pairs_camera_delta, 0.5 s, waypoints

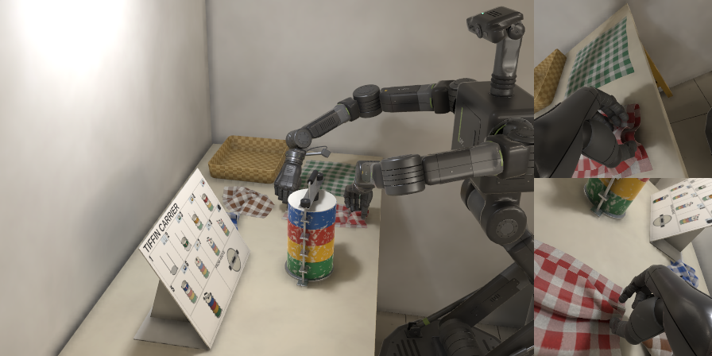R 83 91 1912, 0 90 44, -36 41 -84, 14, tips 15 25 124, 16 66 125, 7 44 72, -10 41 64, -21 39 58. L 310 111 1873, 0 90 44, 5 44 -90, 32, tips 15 -24 124, 21 -71 125, 4 -71 125, -12 -66 122, -28 -68 109. Base. Camera 954, 0 -90 -44

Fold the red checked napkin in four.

R: position x=+0 y=-18 z=-9 grip=+25 thumb thumb_x=+0 thumb_y=-16 thumb_z=+0 index index_x=-1 index_y=+18 index_z=+0 middle middle_x=+0 middle_y=+0 middle_z=+1 ring ring_x=-1 ring_y=+0 ring_z=+1 little little_x=+0 little_y=+0 little_z=+1 | L: position x=+0 y=-19 z=-9 grip=+27 thumb thumb_x=+0 thumb_y=+15 thumb_z=+0 index index_x=+0 index_y=-14 index_z=+0 middle middle_x=+0 middle_y=-14 middle_z=+1 ring ring_x=+0 ring_y=-18 ring_z=+0 little little_x=+1 little_y=-16 little_z=+0 | base forward=+0 left=+0 turn_left=+0.0
